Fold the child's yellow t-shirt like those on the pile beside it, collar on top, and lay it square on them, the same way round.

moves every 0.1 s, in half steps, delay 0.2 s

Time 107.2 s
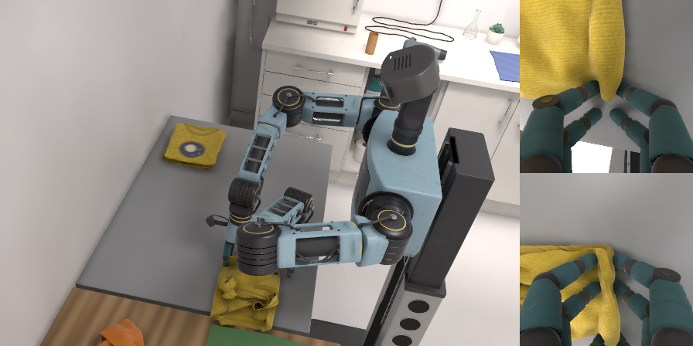C540 R508786492496598481517519597015t519483631i519514630m481515631r481486630e538707568 L542787487496598481517519597010t519513630i519487630m481486631r481512630e518705431

Rt500502499i500497499m500497499r500500501 Lt500504501i500496501m500501500r500504501
R502506501t500506498i500491497m500491497r500506498 L502504501i500497501
Rt500510497i500485495m500485495r500512496 Lt500499500i500502500m500504499r500498500
Rt500510496i500485494m500485494r500513495 Lt500495499i500509498m500509497r500492498
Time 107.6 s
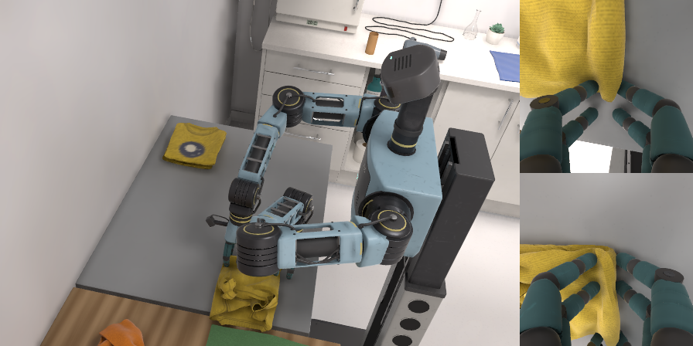C540 R508786492496598481517519597019t519483631i519517631m481517631r481485630e538706568 L542786486496598481517519597016t519516630i519484631m481482631r481515630e518705431

R501504503t500508497i500490496m500489496r500511496 Lt500492497i500514495m500514494r500487495
Rt500506498i500494498m500495498r500508498 Lm500512495
Rt500509497i500489495m500489495r500514495 Lt500491496i500516493m500513494r500487494
Rt500513495i500484492m500484492r500519492 Lt500493497i500514494m500509496r500491496
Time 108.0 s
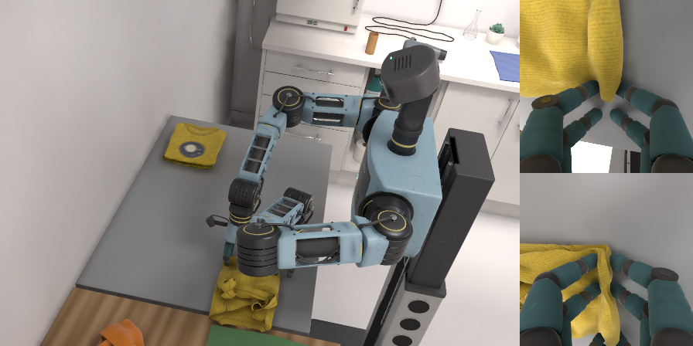C540 R508786491496598481517519597007t519486630i519510629m481509628r481488629e538707568 L542787486496598481517519597009t519512630i519488630m481490629r481510629e518705431

Rt500520491i500474485m500475485r500528484 Lt500487495i500522489m500516492r500483492
Rt500523488i500470480m500471480r500532479 Lt500484492i500527484m500522487r500478487
Rt500526485i500465475m500466475r500537474 L501504503t500478487i500535475m500530478r500470478
Rt500527484i500465473m500465473r500537472 Lt500476485i500537472m500532475r500469475
Ri500465473r500537472 Li500538472r500468475
Rt500527483m500465472 L502504501
hold
R502506505 Lr500468474
Rt500527484
hold
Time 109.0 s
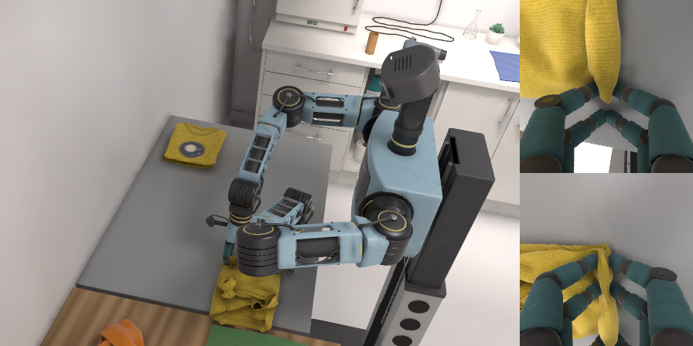C540 R508786491497598481517519597004t518488629i519508628m481508628r481489629e538706568 L542787486496598481517519597003t518509628i519490629m481495627r481505627e518705431

R501504503
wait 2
R503498503503500499500 L501496503
R502490505 L503488503503500499500
R502476505504500500500 L503474503505500498500
R502464505506500500500r500537472 L503464503507500498500
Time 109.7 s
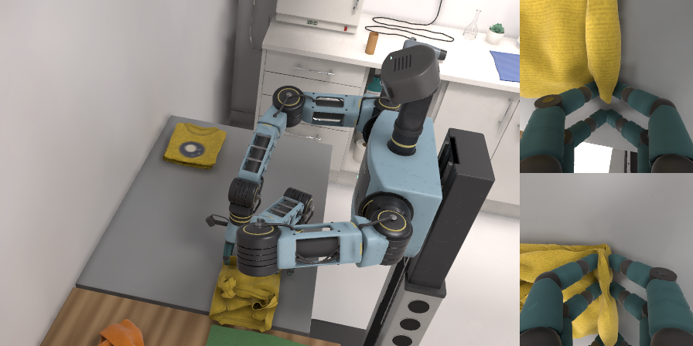C540 R508786491497598481517519597004t518488629i519508628m481508628r481490629e538706568 L542787486496598481517519597002t518509628i519490629m481495627r481505627e518705431

R504452506509500499500 L504452506508500497500t500476485i500537471
R505448508509500499500 L503448508508500497500
R503444510510500497500 L503444510508500497500
R502444511510500497500 L502446511509500499500
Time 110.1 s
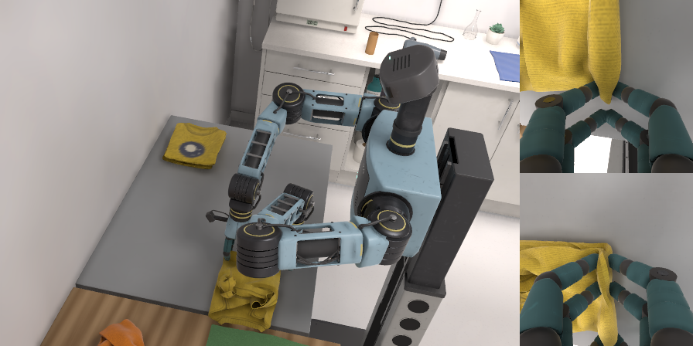C540 R508781492497599484518516597004t518488629i519508628m481508628r481490629e538703568 L542781487497599485517516597002t518509628i519491629m481495627r481505627e518703428

R500444511511500498500 L501446513509500499500
R499444513511498500500 L501446513509500499500
R499444515511498500500 L499446515509500499500
R498444516510500502500 L498444516509500499500
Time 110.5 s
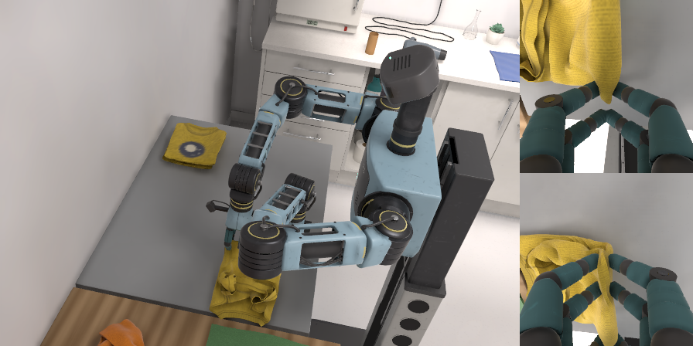C540 R508772494498599490518510598004t518488629i519508628m481508628r481490629e539698568 L542772489498599490517510598002t518509628i519491629m481495627r481505627e519698425

R497446518509500499500 L495446518508500501500
R495446519509500499500 L495446519508500501500
R493446523509500499500 L494446521508500501500
R491446522510500502500 L493446523509500499500
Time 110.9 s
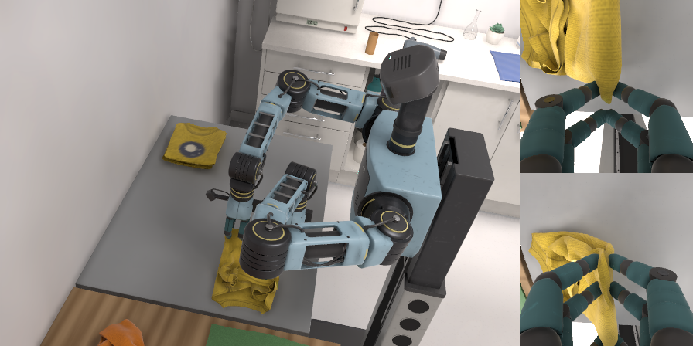C540 R508763497498600495517505598004t518488629i519508628m481508628r481490629e539693568 L542763491499600495517505598002t518509628i519491629m481495627r481505627e520695423

R491446524510500502500 L491448524511500500500
R491448524511500500500 L490450526511500500500
R493450525511500500500 L490450526510500502500
R490452526511500500500 L489452528508500501500e503478503
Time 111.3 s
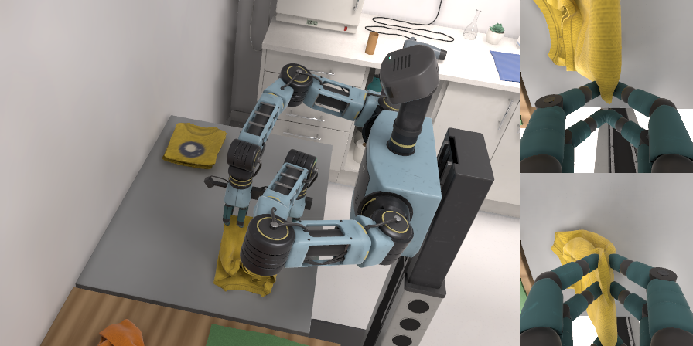C540 R506754500497600500517500599004t518488629i519508628m481508629r481490629e540688569 L540754495498600500517500599002t518509628i519491629m481495627r481505627e521692422

R490452526510500502500 L489452528508500501500
R489452528508500501500 L489454528508500501500
R489454530508500501500 L487454529508500501500
R486454531508500501500 L486456531508500501500
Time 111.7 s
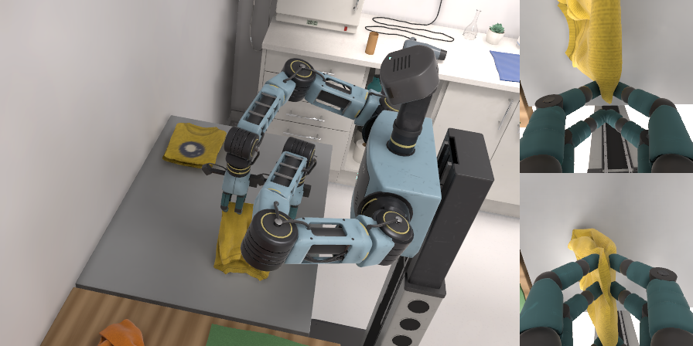C540 R504746505498600506517495598004t518488629i519508628m481508629r481490629e541684569 L538746499498600505517495598002t518509628i519491629m481495627r481505627e522688423

R483456532508500501500 L483456532508500501500i500537472
R481456533510500502500 L483458534508500501500
R481458533510500502500 L481458533510500502500
R480458535510500502500 L480458535510498502500
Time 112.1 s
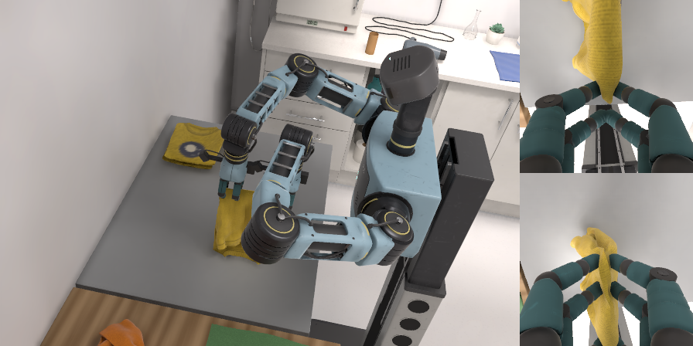C540 R501738510497599510517491598004t518488629i519508628m481508629r481490629e542681570 L535739504498600510517491598002t518509628i519491628m481495627r481505627e522686425

R479458537508500501500 L477460536510500502500
R477460536508500501500 L477460538508500501500
R477462538508498501500 L476462540507500503500
R474462539510498502500 L476462540507500503500
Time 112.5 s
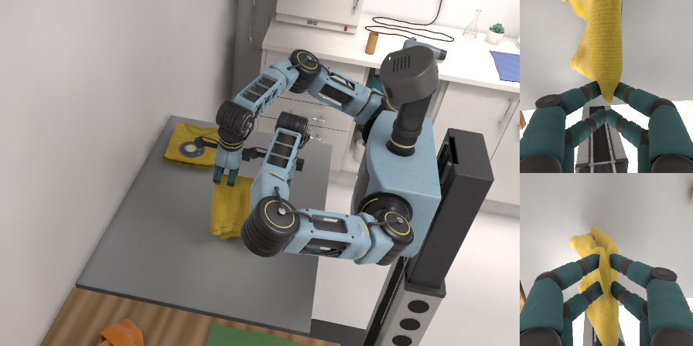C540 R498731515496599515517486597004t518488629i519508628m481509629r481490629e543678570 L531732510497599515517486598002t518510628i519491628m481495627r481505627e521684427

R477464538 L477464538507498503500
R478468534508500501500 L478468534508500501500
R482474530 L480476529508500501500
R487480523506500502500 L485482522
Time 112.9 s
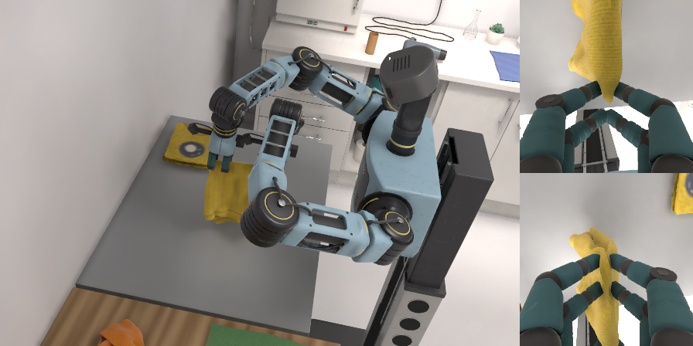C540 R493725522496598519517482597004t518489629i519509628m481509629r481491629e544676570 L527726517496598518517483597002t518510628i519491628m481495627r481505627e521682432

R492488514
L498494506
R501498503502500501500
hold
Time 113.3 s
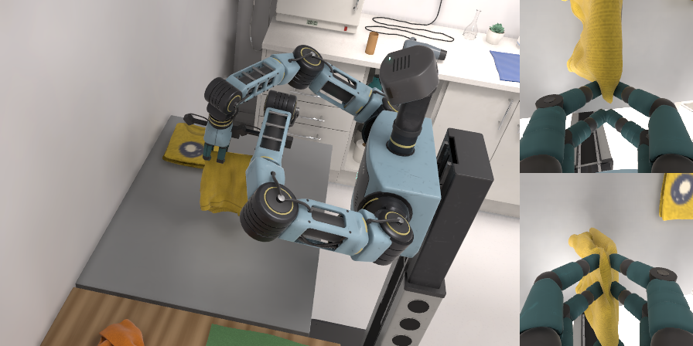C540 R490722526495597522517479596004t518489629i519509629m481509629r481491629e545675570 L524723521496598521517480596002t518510628i519491628m481495627r481505627e521682434

hold
hold
hold
hold
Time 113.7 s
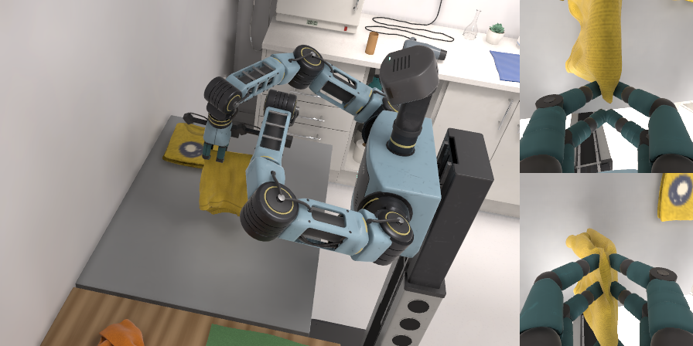C540 R490721526495597522517479596004t518489629i519509629m481509629r481491629e545675570 L524722521496598522517479596002t518510628i519491628m481495627r481505627e521681434

hold
hold
hold
hold
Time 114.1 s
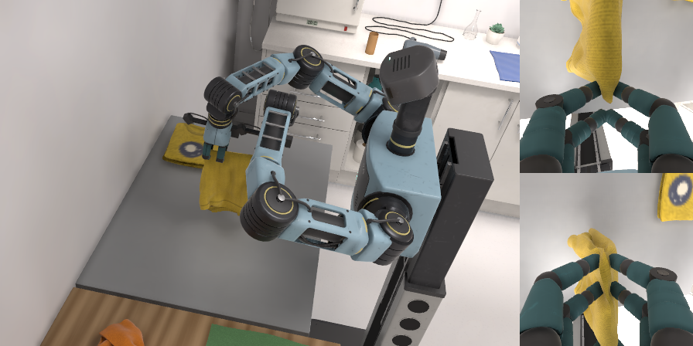C540 R490721526495597522517479596004t518489629i519509629m481509629r481491629e545675570 L524722521496598522517479596002t518510628i519491628m481495627r481505627e521681434

hold
hold
B501497500
B503490500
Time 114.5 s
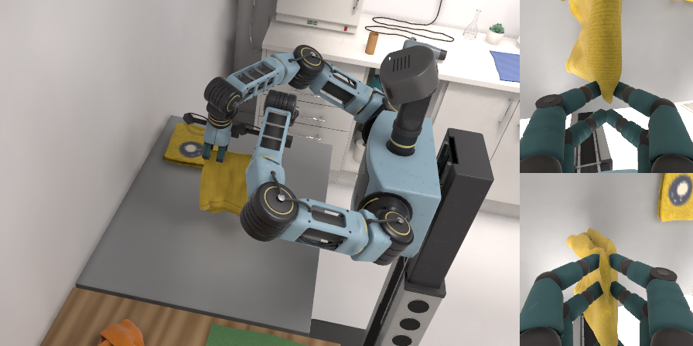C540 R490721526495597522517479596004t518489629i519509629m481509629r481491629e545675570 L524722521496598522517479596002t518510628i519491628m481495627r481505627e521681434

L503498503 B507478500
B511467500
B514457500
B517448500
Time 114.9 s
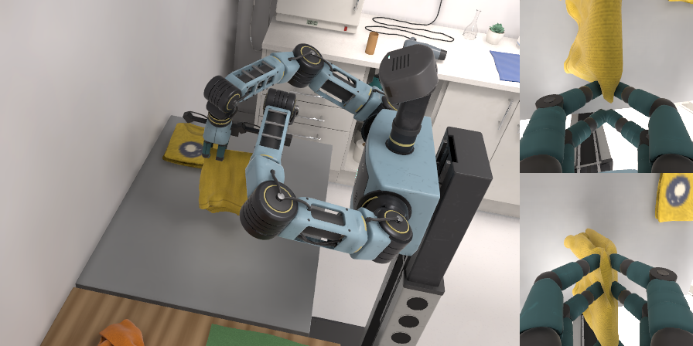C540 R489721529495597523517478596004t518489629i519509629m481509629r481491629e544675574 L523722524496597522517479596002t518510628i519491628m481495627r481505627e520681439

B519442500
B520438500
B521437500
B521437500
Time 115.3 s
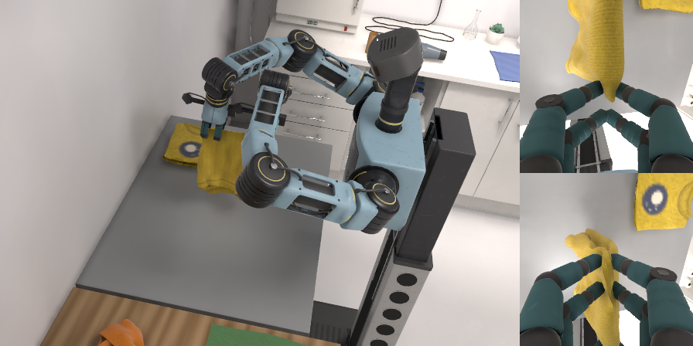C540 R486722553495597522517479596004t518489629i519509629m481509629r481491629e541675596 L520722547496598522517479596002t518510628i519491628m481495627r481505627e517681461

B519440500
B517445500
B515453500
B513462500
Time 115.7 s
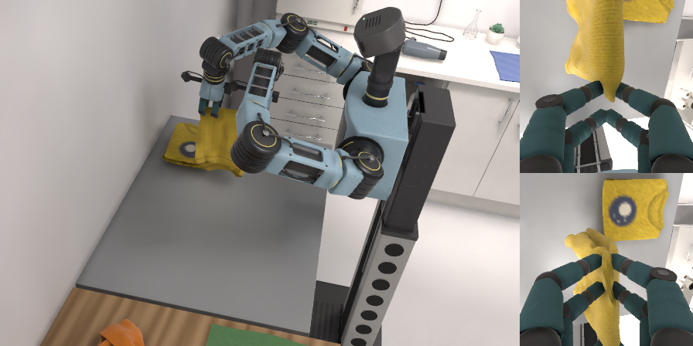C540 R482722580495597522517479596004t518489629i519509629m481509629r481491629e538675623 L516722575496598522517479596002t518510628i519491628m481495627r481505627e514681488

B509472500
B505483500
hold
hold
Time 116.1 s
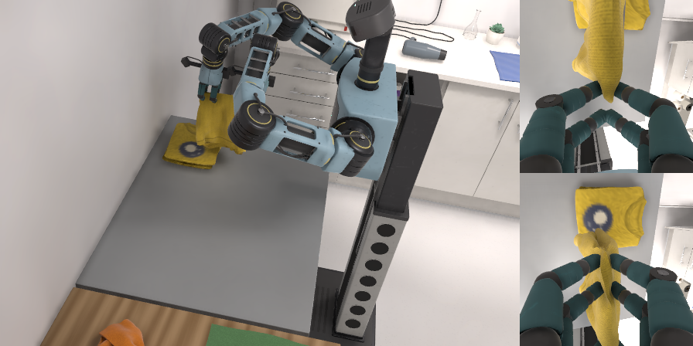C540 R480722598495597522517479596004t518489629i519509629m481509629r481491629e535675641 L514722593496598521517480596002t518510628i519491628m481495627r481505627e511681505

hold
hold
hold
hold
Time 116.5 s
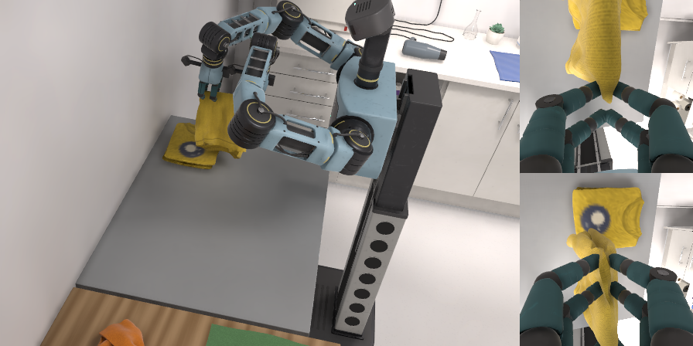C540 R480721598495597523517479596004t518489629i519509629m481509629r481491629e535675642 L514722593496597522517479596002t518510628i519491628m481495627r481505627e511681507

hold
hold
hold
hold
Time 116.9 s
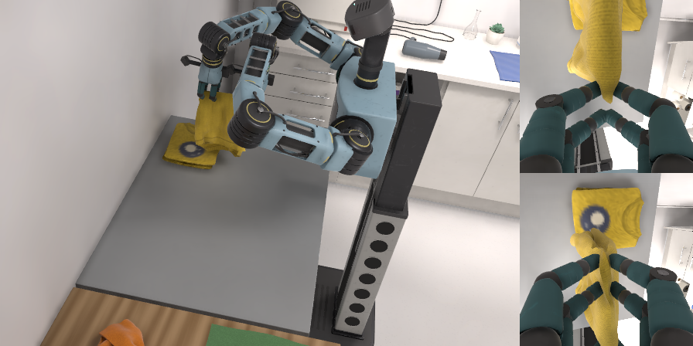C540 R480722599495597522517479596004t518489629i519509629m481509629r481491629e535675642 L514722594496598522517479596002t518510628i519491628m481495627r481505627e511681507

hold
hold
hold
hold
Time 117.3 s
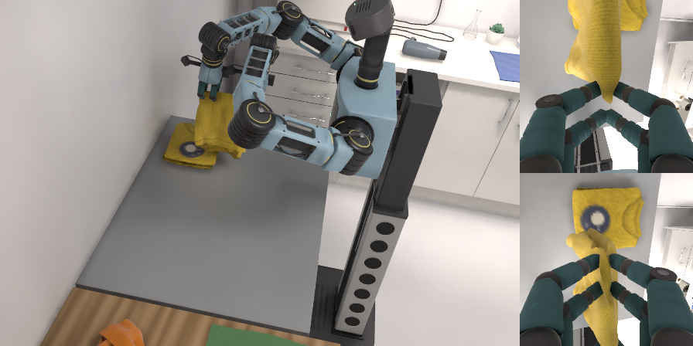C540 R480721599495597522517479596004t518489629i519509629m481509629r481491629e535675642 L514722594496598522517479596002t518510628i519491628m481495627r481505627e511681507

hold
hold
hold
hold
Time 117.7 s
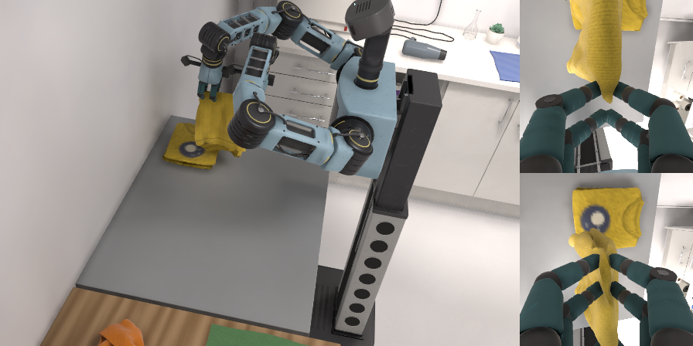C540 R480721599495597522517479596004t518489629i519509629m481509629r481491629e535675642 L514722594496598522517479596002t518510628i519491628m481495627r481505627e511681507

hold
hold
hold
R500498506 L500498506502500501500
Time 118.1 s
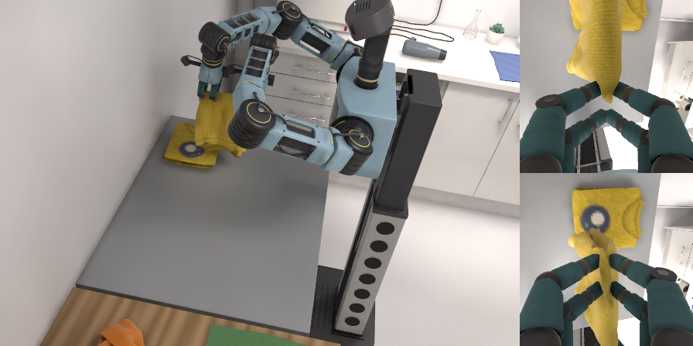C540 R480721599495597522517479596004t518489629i519509629m481509629r481491629e535675642 L514722594496598522517479596002t518510628i519491628m481495627r481505627e511681507

R497496514 L495496513504500501500
R490496526501500503500 L491496524506500502500
R485494533 L485494533507498503500
R482494542 L482494540509498504500
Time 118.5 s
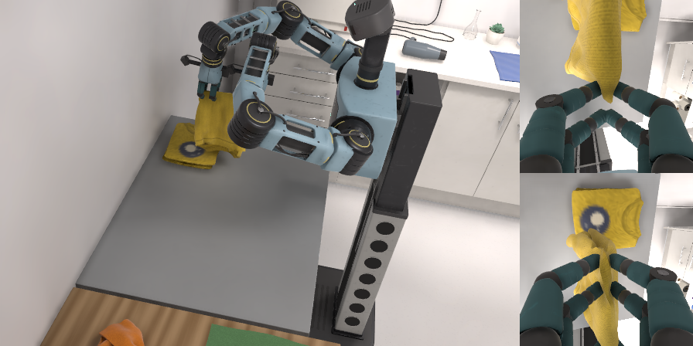C540 R480721600495597522517479596004t518489629i519509629m481509629r481491629e535675643 L514722595496597522517479596002t518510628i519491628m481495627r481505627e511681507

R480492546501500503500 L481492544511498504500
R479492550502498505500 L479492548511498504500m500532474
R479492550 L479492548511498504500
R479492550502498505500 L479494548511498504500
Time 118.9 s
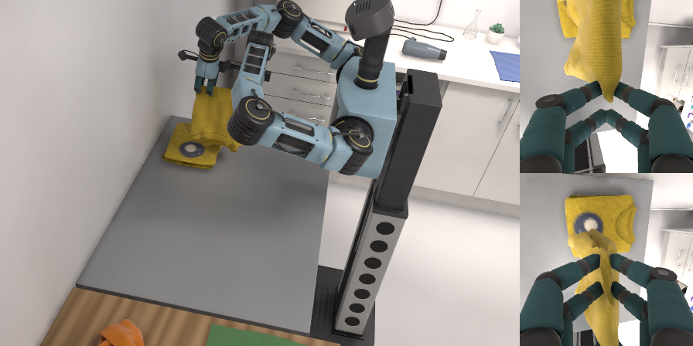C540 R477721606494597523517479596004t518489629i519509629m481509629r481491629e536675646 L510721601494596526517475595002t518510629i519492628m481495627r481505627e511682511

R481494550 L481494549513498505500
R482494551502500505500 L481494549514498503500
R483494549 L483494549513498505500t500475484
R485494550 L484494547513498505500
